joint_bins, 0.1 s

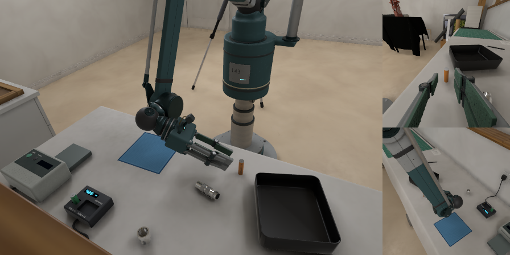R joints 5 62 156 63 108 81, 798 197 74, -23 87 -43, 97 26 0, 48. Torso joints 177. Camera 1394 439 687, -68 -43 -60, -49 87 -6

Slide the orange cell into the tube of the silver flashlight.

127 128 129 128 127 128 75 128
